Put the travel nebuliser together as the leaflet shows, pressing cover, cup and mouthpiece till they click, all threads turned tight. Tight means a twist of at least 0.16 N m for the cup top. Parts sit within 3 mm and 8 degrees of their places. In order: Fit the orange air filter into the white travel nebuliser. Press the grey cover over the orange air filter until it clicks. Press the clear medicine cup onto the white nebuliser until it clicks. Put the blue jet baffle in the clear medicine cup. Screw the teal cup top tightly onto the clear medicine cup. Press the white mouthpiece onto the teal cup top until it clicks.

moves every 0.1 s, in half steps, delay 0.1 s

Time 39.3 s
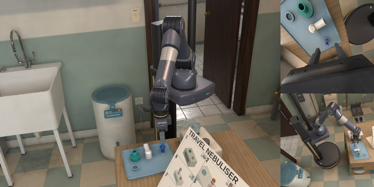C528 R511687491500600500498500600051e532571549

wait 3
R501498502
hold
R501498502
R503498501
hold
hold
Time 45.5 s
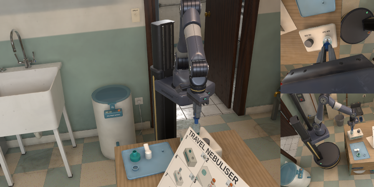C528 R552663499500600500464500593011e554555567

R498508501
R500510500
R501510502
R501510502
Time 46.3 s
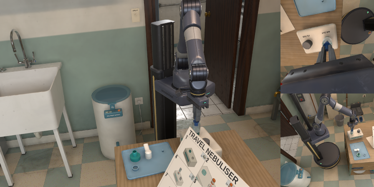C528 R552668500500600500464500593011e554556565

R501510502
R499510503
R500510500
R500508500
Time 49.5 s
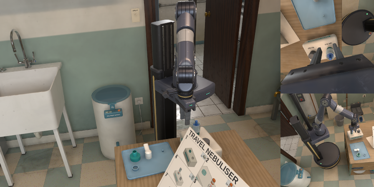C528 R535668495500600500471500596040e548558562

R397530475500514500500
R399532477500514500500
R399532477499514503500
R399532475499516503500
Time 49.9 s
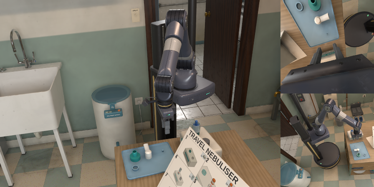C528 R512675490501600500482500598040e537565555

R401532476500514500500
R399534477500514500500
R402536478498514501500
R418536480498510501500
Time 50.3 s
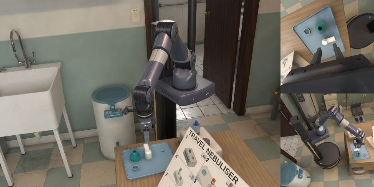C528 R490682485501600501493499600040e524576548

R435534484501508502500
R459530491
R483524496498502501500
R498514501498502501500
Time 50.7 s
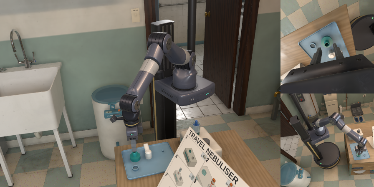C528 R478690482500600501498499600040e516587543

hold
hold
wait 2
R500498500
hold
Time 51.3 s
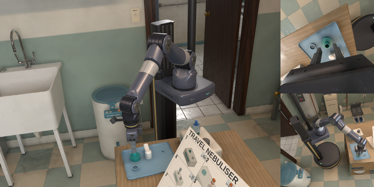C528 R478691482500600500498500600040e515588543

R501502502
R503508501
R503516501
R503526501
R503530501
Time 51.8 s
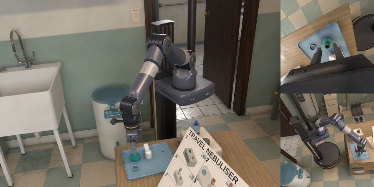C528 R478693482500600500498500600040e515589542

R503530501
R501524502
R501514502
R501506502
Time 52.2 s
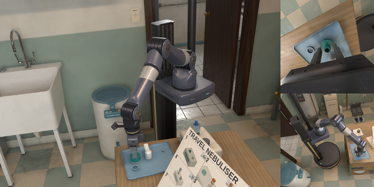C528 R478700482500600500498500600040e514593541

hold
hold
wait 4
R501496502
hold
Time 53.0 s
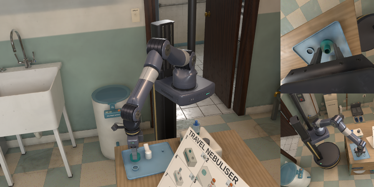C528 R478701482500600500498500600040e514593540

hold
hold
R501500502500498500460
hold
hold
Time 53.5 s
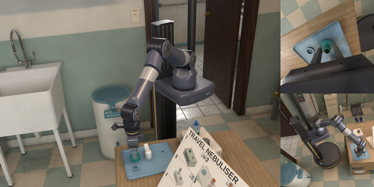C528 R478700482500600500498500600035e514593540

hold
hold
hold
R503494501
R503486501
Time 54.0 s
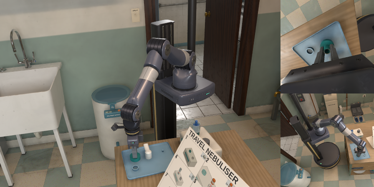C528 R478700482500600500498500600021e514593540

R501474502
R501460502500498500500
R508446503500492500500
R525432507500482500500
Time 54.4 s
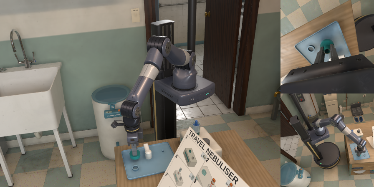C528 R478695482500600500497500600021e515590542

R544424512500474500500
R564426519500468500500
R581436523500466500500
R588446524500464500500
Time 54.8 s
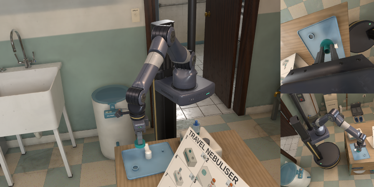C528 R487680484500600500479500598021e522578547

R592456523500462500500
R590464524501462497500
R591468525501464497500
R592468525500464500500
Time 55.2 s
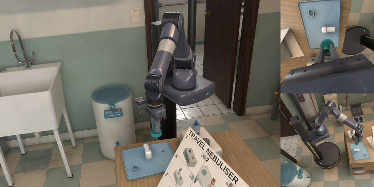C528 R507671489500600500452500588021e533566554

R594468524500462500500
R595470526500462500500
R598470527502464499500
R598470527501466497500
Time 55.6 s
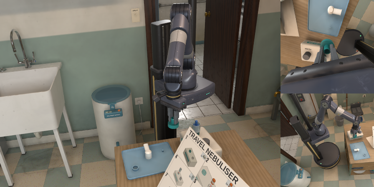C528 R527664493499600500430500571021e544559562

R593476527499468498500
R583486522500474500500
R563496517500480500500
R534508508
